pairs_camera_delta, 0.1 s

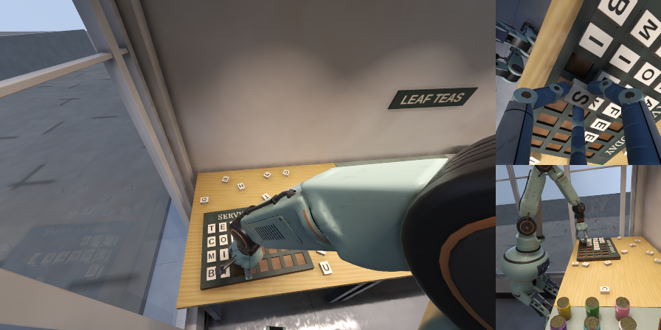R -8 318 550, -6 71 70, -15 -70 69, 30, tips 0 -21 146, 20 12 146, -21 12 146. Base. Camera 671, 0 -75 -66

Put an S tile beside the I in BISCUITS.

position x=-21 y=+15 z=-5 rotation rx=+0.1 ry=-0.5 rz=+0.4 grip=-14 thumb thumb_x=+0 thumb_y=+7 thumb_z=-3 index index_x=-12 index_y=-5 index_z=-5 middle middle_x=+11 middle_y=-5 middle_z=-5 | base forward=+0 left=+0 turn_left=+0.0
